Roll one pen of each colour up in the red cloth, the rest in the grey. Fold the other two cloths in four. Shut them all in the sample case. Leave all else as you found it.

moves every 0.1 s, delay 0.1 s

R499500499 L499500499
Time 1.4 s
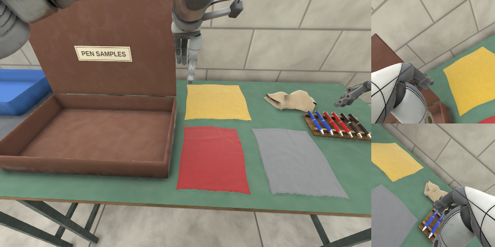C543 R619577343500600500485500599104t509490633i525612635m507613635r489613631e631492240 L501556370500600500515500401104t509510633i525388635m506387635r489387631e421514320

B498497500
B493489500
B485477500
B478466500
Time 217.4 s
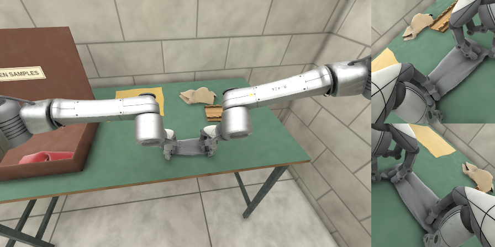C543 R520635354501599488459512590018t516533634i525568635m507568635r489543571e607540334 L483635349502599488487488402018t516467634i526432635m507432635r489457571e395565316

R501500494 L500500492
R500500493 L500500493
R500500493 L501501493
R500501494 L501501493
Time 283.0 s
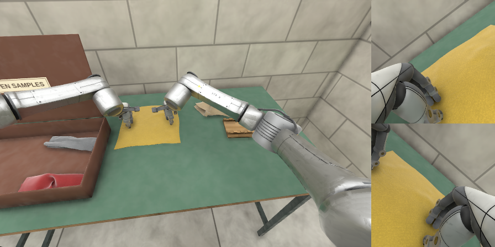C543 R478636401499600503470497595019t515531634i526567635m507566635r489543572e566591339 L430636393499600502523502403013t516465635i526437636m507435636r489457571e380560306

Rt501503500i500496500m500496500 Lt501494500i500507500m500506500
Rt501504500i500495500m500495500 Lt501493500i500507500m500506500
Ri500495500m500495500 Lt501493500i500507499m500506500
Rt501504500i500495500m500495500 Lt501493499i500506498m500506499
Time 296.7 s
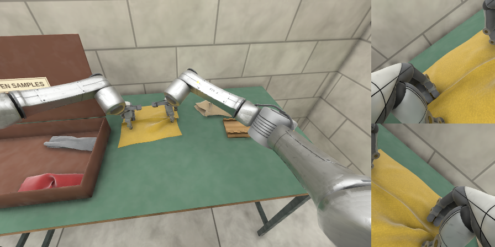C543 R478636408500600501474499596034t514522634i525572635m507573635r489544571e562588341 L432636395500600501522501402035t514478634i526426636m507427635r489456571e382560307

Rt501506500i500495500m500495500 Lt501495500i500507500m500505500
Rt501506500i500495500m500495500 Lt501495500i500507499m500505500
Rt501506500i500495500m500495500 Lt501495500i500507499m500505500
Rt501506500i500495500m500494500 Lt501494500i500506500m500505500
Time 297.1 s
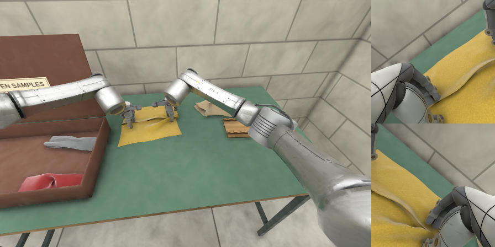C543 R478636408500600501474499596024t514526634i525566636m507566636r489544571e562588341 L432636395500600501522501402023t515473634i526434635m507434635r489456571e381560307

Rt501506500i500495500m500494500 Lt501494500i500504500m500505500
Rt501507500i500494500m500494500 Lt501493500i500505500m500505500
Rt501507500i500494500m500494500 Lt501493500i500506500m500505500
Rt501507500i500494500m500494500 Lt501492500m500506500
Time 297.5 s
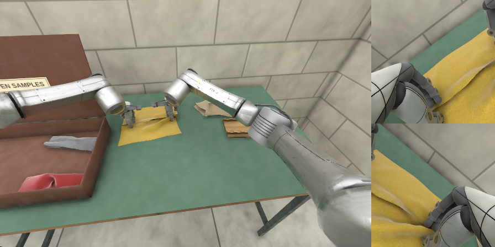C543 R478636408500600501474499596011t515532635i526560636m507559636r489544571e562588341 L432636395500600501522501402014t515470635i526440636m507439636r489456571e381560307

Rt501507499i500494499m500494499 Lt501491499i500506499m500506499
Rt501507499i500494498m500494499 Lt502491499i499506499m500505499
Rt501507500i500496499 Lt502486496i498506498m499505497r500500499
Rt501508498i499497499m499496498 Lt503477492i496510496m499510495r500500497
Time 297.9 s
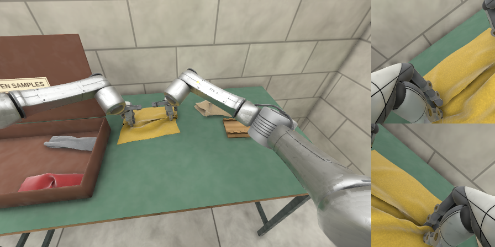C543 R478636408499600501474499596002t516536635i526553635m508554636r489544571e562588341 L432636395500600501522501402001t516463635i526446636m507444636r489456571e382560307

Rt502520493i497491497m498490495r500500497 Lt504469486i495515493m498515492
Rt504531487i495485494m497484491 Lt503472488m499513493r500500497
Rt504533486i495484493m498483491r500500497 Lt503472488r500500497
Rt504534486r500500497 Lt503472487r500500497
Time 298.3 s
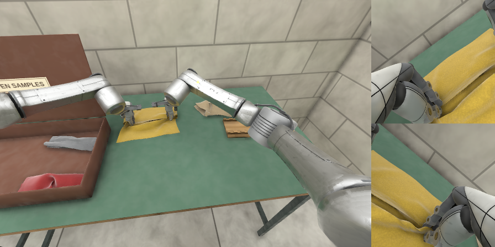C543 R478636408499600501474499596000t516537635i527551635m508553636r489544569e562588341 L432636395500600502522502402000t517459634i525446635m505448634r489456567e382560307

Rt504534486r500500497 Lt503472487r500500497
Rt504534486i499483493r500500497 Lt503472487r500499497
Rt504534486r500501497 Lt503473487i496516493r500499497
Rt504534486r500501497 Lt503473487r500499497
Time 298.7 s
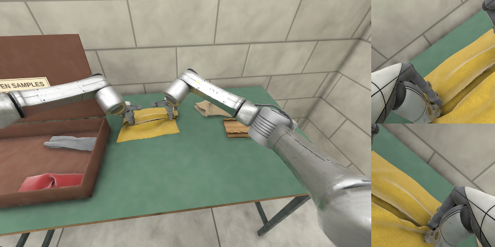C543 R478636408499600501474499596000t516537635i524552635m507552636r489544565e562588341 L432636395500600502522502402000t517458634i525446636m503450633r489456563e382560307

Rt504535485r500501497 Lt503473487r500499498
Rt504535485i494488494 Lt503473488
Rt504535485r500501498 Lt503473488r500498499
Rt504534485 Lt503473488
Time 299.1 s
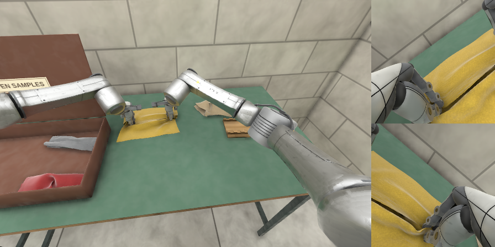C543 R478636408499600501474499596000t516537635i527551635m507552636r489545562e562588341 L432636395500600502522501402000t517457633i527449635m503450633r489455561e382560307

Rt504534486i494487494r500502499 Lt503473488
Rt504534486 Lt503473488
Rt504534486 Lt503473488m502510495
Rt504534486i495484493 Lt503473488
R502503499t504534486 Lt503474488m501511494
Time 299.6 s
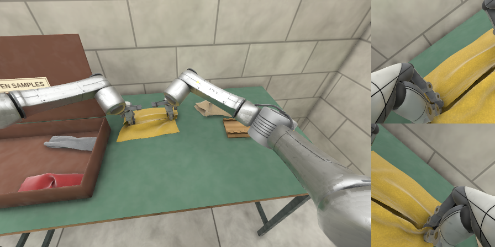C543 R478636408499600501474499596000t516537635i525553635m507552636r489547560e562588341 L432636395500600502522501402000t518456633i526451634m504449633r489453560e382560307

Rt504534485 Lt503473488m497513494
Rt504534485m498485490 Lt503473488m497514493
Rt504534485i494487494 L499503499t503473488
R501503500t504534485 Lt503472487
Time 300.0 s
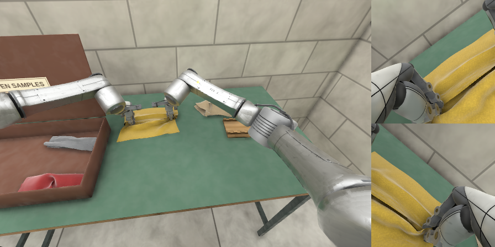C543 R478636408499600501474499596000t516537635i527550634m507552636r489547560e562588341 L432636395500600502522502402000t517456634i526451634m508448635r489453560e382560307

Rt504534486 Lt503472487
Rt504534485i495485493 Lt503472487
Rt504534486 Lt503472487
Rt504534485 Lt503472487
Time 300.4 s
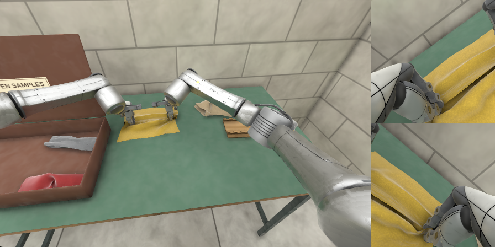C543 R478636408499600501474499596000t516537635i526551635m507552636r489547560e562588341 L432636395500600502522501402000t518456634i526451634m506448635r489453560e381560307

Rt504534486i494486494 Lt503472487
Rt504534486 Lt503472487
R501500499t504534486 L499501499t503472487
R501497499t504534486 L499497499t503472487
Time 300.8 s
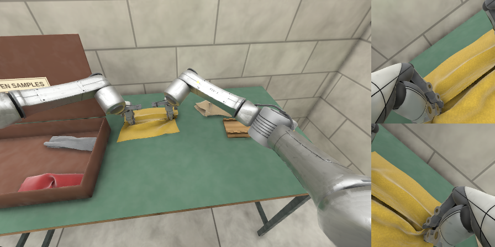C543 R478636408499600501474499596000t516537635i527550634m507552636r489547560e562588341 L432636395500600501522501402000t518456634i526450634m506448635r489453560e381560307

R501493498t504534485 L500493498t503473487
R501489497t504534485 L500490497t503473487m499514492
R501488496t504534485 L501489496t503473487
R501489496t504534485e501497501 L501489496t503473487
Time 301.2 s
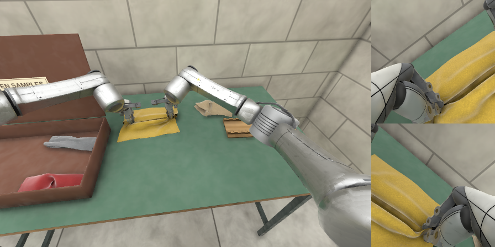C543 R478632407499600501474499597000t516538635i527550634m507552636r489547560e563586341 L432632394500600501522501402000t518456633i527450634m506448635r489453560e381558307

R501489496t504534485e501499500 L501489496t503473487
R501490495t504534485 L500489496t503473487
R501491495t504534485 L500490496t503473487
R501492496t504534485 L501492496t503473487
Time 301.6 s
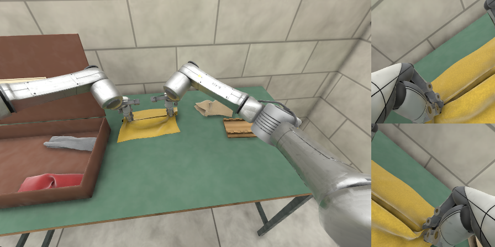C543 R478628405499600501474499597000t516538635i527550634m507552636r489547560e564585341 L432628393500600502522502402000t518456633i527450634m506448635r489453560e380555306

R501494498t504534485 L501494497t503473487
R501496498t504534485 L501496497t503473487
Rt504534485 Lt503473487
Rt504534485 L500499499t503473487
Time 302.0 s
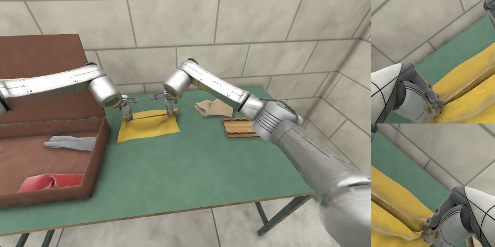C543 R479625405499600501474499597000t516538635i527550634m507552636r489547560e565584342 L433625392500600501522501402000t518456633i527450634m506448635r489453560e379554305

Rt504534485 Lt503473487
R500500499t504534485 Lt503473487
Rt504534485 Lt503473487
Rt504534485 Lt503473487
Rt504534485 Lt503473487
Rt504534485 L500501499t503473487
Rt504534485 Lt503473487
Rt504534485 Lt503473487
Rt504534485 Lt503473487
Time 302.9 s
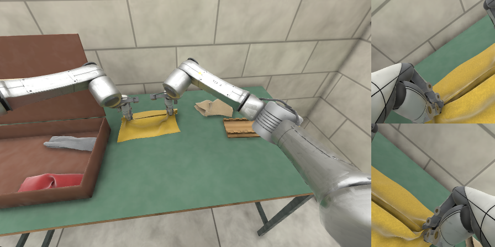C543 R478625405500600501474499596000t516538635i527550634m507552636r489547560e565584342 L432625392500600501522501402000t518456633i527450634m506448635r489453560e379554305

Rt504534485 Lt503473487
Rt504534485 Lt503473487
R501498499t504534485 L500497498t503473487
R501493497t504534485 L500493497t503473487
R501487495t504534485 L500488497t503473487
R501483494t504534485 L501484496t503473487
R502482494t504534485 L501481495t503473487
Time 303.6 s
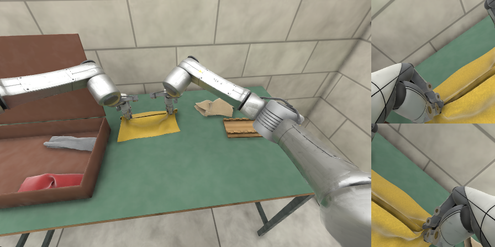C543 R479623404499600501474499596000t516538635i527550634m507552636r489547560e565582342 L432623391500600501522501402000t518456633i527450634m506448635r489453560e378552304

R501481494t504534485 L500481495t503473487
R501481494t504534485 L500481496t503473487
R501481495t504534485e500493502 L500481497t503473487
R502481495t504534485e500493502 L501482497t503473487
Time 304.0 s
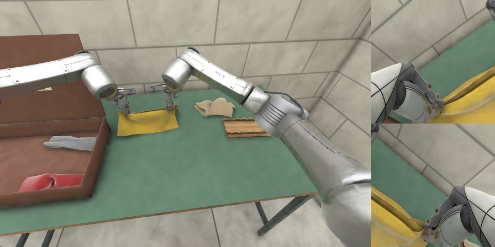C543 R479615401499600501474499597000t516538635i527550634m507552636r489547560e566578343 L432614390500600502522502402000t518456633i527450634m506448635r489453560e377548303

R502481495t504534485e500492502 L500481497t503473487
R501482495t504534485 L500482497t503473487
R500485495t504534485 L500484497t503473487
R501488496t504534485 L500488497t503473487
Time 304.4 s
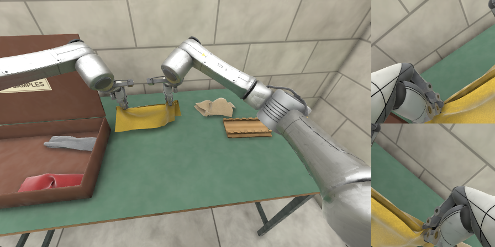C543 R479607400499600501474499597000t516538635i527550634m507552636r489547560e567575344 L432607389500600502522502402000t518456633i527450634m506448635r489453560e376544302

R501491498t504534485 L500491498t503473487
R501494499t504534485 L501495499t503473487
Rt504534485 L501498499t503473487
Rt504534485 Lt503473487
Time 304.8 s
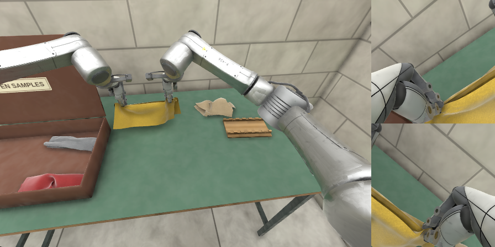C543 R479602399499600501474499597000t516538635i527550634m507552636r489547560e567573345 L432602389500600501522501402000t518456633i527450634m506448635r489453560e376542302

Rt504534485 Lt503473487
Rt504534485 Lt503473487
Rt504534485 Lt503473487
Rt504534485 Lt503473487
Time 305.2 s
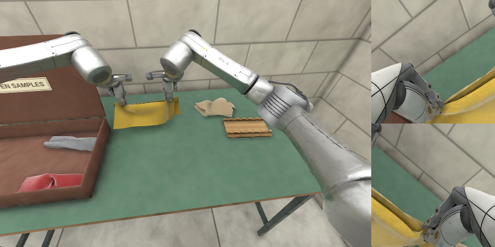C543 R479602399500600501474499597000t516538635i527550634m507552636r489547560e567572345 L433602389500600501522501402000t518456633i527450634m506448635r489453560e376542302

Rt504534485 Lt503473487
Rt504534485 Lt503473487
Rt504534485 Lt503473487
Rt504534485 Lt503473487
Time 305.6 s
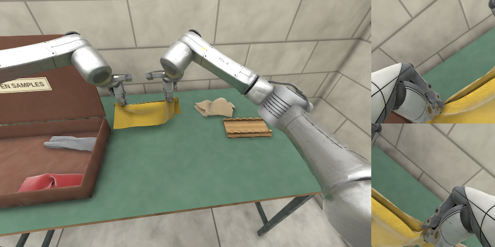C543 R479602399500600501474499597000t516538635i527550634m507552636r489547560e567572345 L433602389500600501522501402000t518456633i527450634m506448635r489453560e376542302

Rt504534485 Lt503473487
Rt504534485 L500500499t503473487
Rt504534485 Lt503473487
Rt504534485 Lt503473487
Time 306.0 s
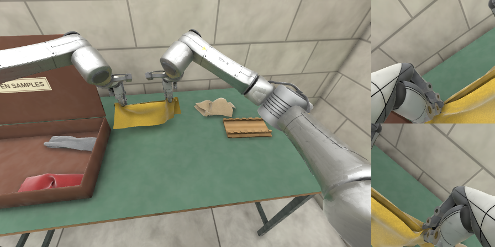C543 R479602399500600501474499597000t516538635i527550634m507552636r489547560e567572345 L433602389500600501522501402000t518456633i527450634m506448635r489453560e376542302

Rt504534485 Lt503473487
Rt504534485 Lt503473487
Rt504534485 Lt503473487
Rt504534485 Lt503473487
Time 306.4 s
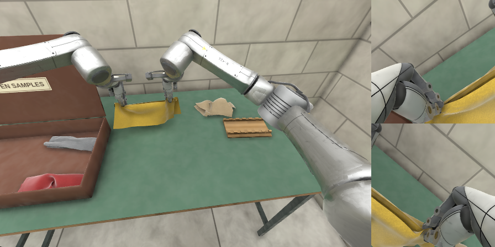C543 R479602399500600501474499597000t516538635i527550634m507552636r489547560e567572345 L432602389500600501522501402000t518456633i527450634m506448635r489453560e376542302

R501500497t504534485 L501501497t503473487
R503501492t504534485 L503501493t503473487
R506501487t504534485 L505501488t503473487
R509501483t504534485 L507501483t503473487
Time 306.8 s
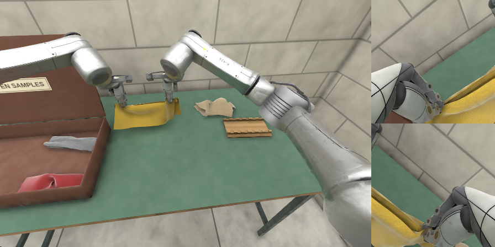C543 R480602397499600501474499596000t516538635i527550634m507552636r489547560e568573345 L433603387500600501522501402000t518456633i527450634m506448635r489453560e376542301

R509502480t504534485 L509502480t503473487
R509502478499501500500t504534485e510507497 L509502479t503473487
R510502478t504534485e509506497 L509502479499500500500t503473487
R510502478499501499500t504534485e510505497 L510502478t503473487
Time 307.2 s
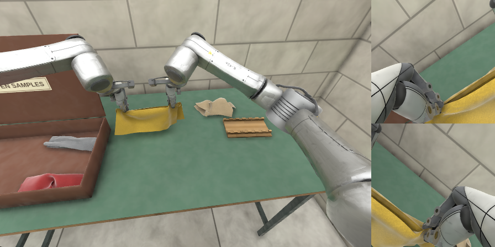C543 R484603389499600501475499597000t516538635i527550634m507552636r489547560e573574344 L437603379500600502522502402000t518456633i527450634m506448635r489453560e374541300

R510502479t504534485 L510502478t503473487
R509502479t504534485 L509502479t503473487
R509502478499501500500t504534485 L509502479t503473487
R509502478t504534485 L509502479499500500500t503473487
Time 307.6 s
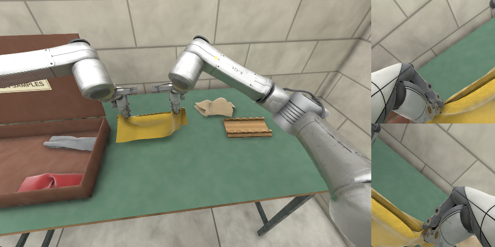C543 R488603381500600501476499597000t516538635i527550634m507552636r489547560e578576342 L441604371500600501522501402000t518456633i527450634m506448635r489453560e373540299

R509503479t504534485 L509503479498500500500t503473487
R509504479499500499500t504534485e507506496 L509504479t503473487
R508504479498500499500t504534485 L508505479497500500500t503473487
R508504479497500499500t504534485 L507505479497500500500t503473487
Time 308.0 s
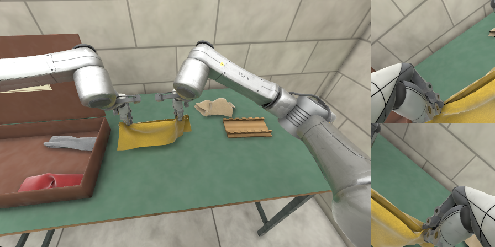C543 R492605372500600500476500597000t516538635i527550634m507552636r489547560e582578341 L445605362500600500522499402000t518456633i527450634m506448635r489453560e373540299

R507505479497500499500t504534485e508495499 L507505479497500500500t503473487
R507505478497500499500t504534485e510490500 L507505479497501500500t503473487
R508505478497500500500t504534485e509493499 L507505479497500500500t503473487
R508505479496500500500t504534485i494488494e507498498 L507505479497500499500t503473487
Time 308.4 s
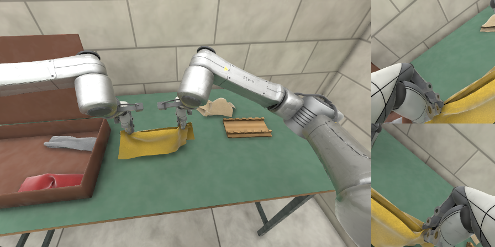C543 R495607363501600496477504597000t516538635i527550634m507552636r489547560e585577340 L448607353501600495521495402000t518456633i527450634m506448635r489453560e373540299

R507506479496500499500t504534485e507495499 L508505479497500499500t503473487
R507506480497500499500t504534486i495486494e507491499 L507507480497500500500t503473487
R507508482497500499500t504534485e507494499 L506510483496500500500t503473487
R505513489495500499500t504534486i498484493e504504498 L505514491494500499500t503473487
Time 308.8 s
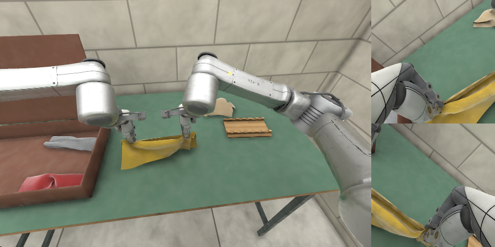C543 R499609354502600492477508597000t516538635i523552635m507551635r489547560e589575340 L452610345502600491522491403000t518455633i527450634m506447635r489453560e374541300

R503517498493500498500t504534486 L502517501493500499500t503473487
R501518507492500498500t504534485i496485493 L499518509493500499500t503473487
R499517513493500499500t504534485 L498517514494500499500t503473487
R498515517495500499500t504534485 L497514517495500499500t503473487
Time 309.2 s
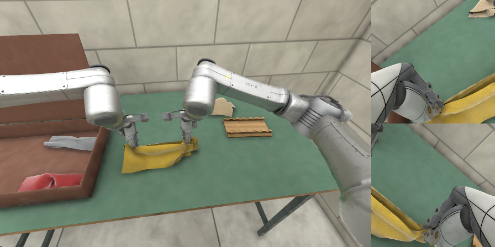C543 R500616354505598482477519596000t516538635i526551634m507551635r489547560e589576339 L452616346504598481522481404000t518455633i527450634m506447635r489453560e375545301

R498514519496500499500t504534485 L497512519496500499500t503473487
R497513519496500499500t504534486 L497512519496500499500t503473487
R497512519496500499500t504534486 L497513519496500499500t503473487
R498512520496500500500t504534485 L497512519496500499500t503473487
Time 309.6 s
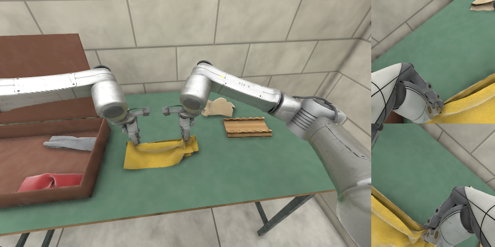C543 R498621362506597475478526594000t516538635i526551634m507551635r489547560e587578339 L451621354505597474521474406000t518455633i527450634m506447635r489453560e377549303

R498512520496500500500t504534485 L497512519496500499500t503473487
R498512520496500499500t504534485 L497511519496500499500t503473487
R497511520495500499500t504534485e487505502 L497511520495500499500t503473487
R497510520495500499500t504534485e485506502 L497511520495500499500t503473488
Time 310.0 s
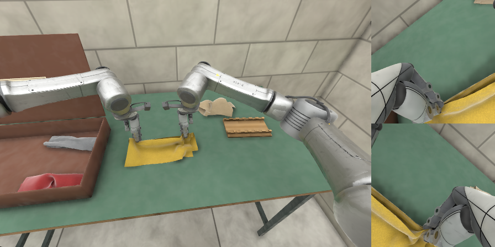C543 R497626371508594468478533592000t516538635i526551634m507551635r489547560e583579340 L449626362507594468521467408000t518455633i527450634m506447635r489453560e380553306

R498510521495500499500t504534485 L497511520495500499500t503473488
R498510521495500499500t504534485 L497510520495500499500t503473488
R497510521496500499500t504534485 L497509520496500499500t503473487
R497510521496500499500t504534485 L497509520496500499500t503473487
